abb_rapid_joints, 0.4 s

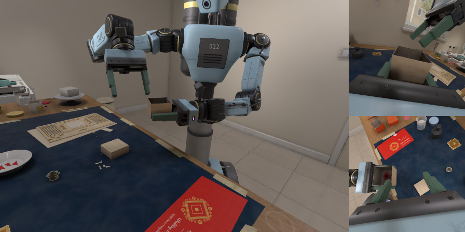R joints 59 64 -49 110 -105 71 12, 509 -299 210, 50 28 -82, 48 -88 0, 85. L joints 36 -10 -43 67 90 -30 111, 508 -233 147, 31 -95 -1, -95 -31 1, 61. Torso joints 231. Camera 1006 -174 332, -93 1 -36, -2 100 6
T_ROB_R: MoveAbsJ [59.1,64.5,-49.4,110.4,-104.8,71.3,11.6], vmax, fine, tool0;
T_ROB_R: g_MoveTo 84.5;
T_ROB_L: MoveAbsJ [36.0,-9.6,-43.1,66.8,89.6,-29.6,111.1], vmax, fine, tool0;
T_ROB_L: g_MoveTo 60.6;
Set_torso [230.6];

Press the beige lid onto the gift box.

T_ROB_R: MoveAbsJ [49.5,67.6,-49.6,98.9,-92.3,61.0,-19.8], vmax, fine, tool0;
T_ROB_R: g_MoveTo 87.5;
T_ROB_L: MoveAbsJ [36.0,-9.6,-43.0,66.8,89.6,-29.6,111.1], vmax, fine, tool0;
T_ROB_L: g_MoveTo 57.8;
